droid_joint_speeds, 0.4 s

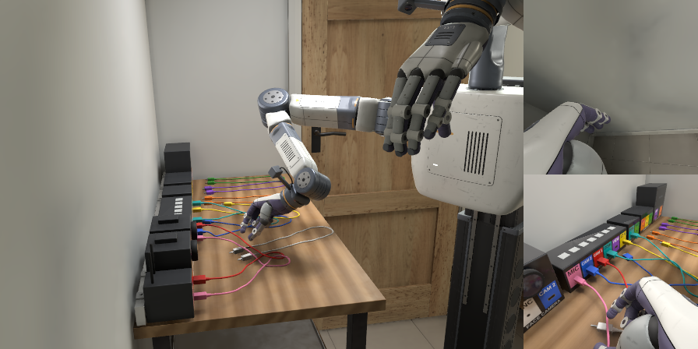R joints 99 63 -131 131 -144 102 12, 455 -393 67, 61 -15 -78, -23 -97 1, 20, tips 15 22 124, 16 71 125, 6 44 74, -10 40 66, -22 39 60. L joints 112 35 -72 85 76 -98 47, 602 170 432, 0 0 -100, -100 0 0, 96, tips 15 12 123, 21 -106 124, 4 -106 125, -13 -107 122, -28 -104 102. Torso joints 694. Base. Camera 1104 463 551, -61 -74 -29, -77 64 -2

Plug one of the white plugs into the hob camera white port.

[-0.16, -0.16, 0.00, 0.01, -0.04, -0.01, 0.11, 0.79, 0.000, 0.000, 0.000, 0.000, 0.000, 0.000, 0.000, 0.000, 0.000, 0.000, 0.000, 0.000, 0.000, 0.000, 0.000, 0.00, 0.00, 0.00, 0.00, 0.00, 0.00, 0.00, 0.00, 0.000, 0.000, 0.000, 0.000, 0.000, 0.000, 0.000, 0.000, 0.000, 0.000, 0.000, 0.000, 0.000, 0.000, 0.000, 0.000, 0.000, 0.000, 0.000]
